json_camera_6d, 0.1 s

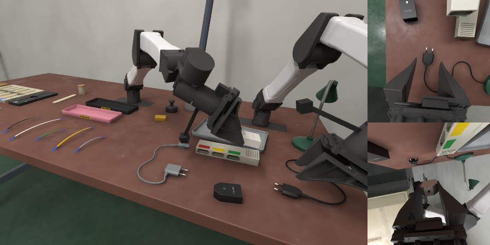R 136 39 499, 87 49 3, 19 -39 90, 39. L 254 98 435, -43 75 51, 44 -32 84, 54. Camera 1135, 4 -91 -42
{"right": {"position": [0.136, 0.039, 0.499], "rotation": [-0.453, 0.776, 0.439, 0.195, -0.395, 0.898], "gripper": 0.039}, "left": {"position": [0.254, 0.098, 0.435], "rotation": [-0.791, -0.580, 0.193, 0.439, -0.319, 0.840], "gripper": 0.054}}

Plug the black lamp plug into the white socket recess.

{"right": {"position": [0.136, 0.039, 0.499], "rotation": [-0.452, 0.776, 0.439, 0.193, -0.396, 0.898], "gripper": 0.029}, "left": {"position": [0.256, 0.117, 0.439], "rotation": [-0.774, -0.598, 0.205, 0.468, -0.324, 0.822], "gripper": 0.054}}
